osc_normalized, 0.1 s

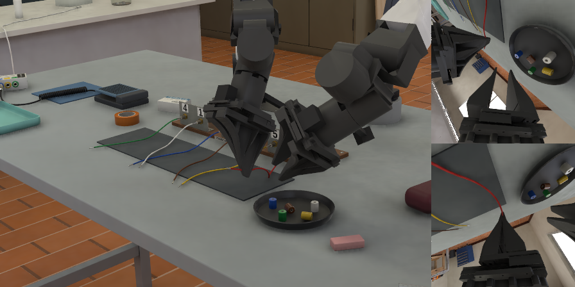R 478 44 863, 57 11 -82, 13 96 23, 0. L 496 130 891, 40 -71 -57, 35 70 -63, 25. Camera 1302 758 1293, -68 -65 -33, -68 73 -4

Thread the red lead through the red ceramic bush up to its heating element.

[0.003, -0.030, -0.014, -0.067, 0.013, -0.100, 1.00, 0.010, 0.016, -0.003, 0.051, -0.019, -0.056, 0.33]
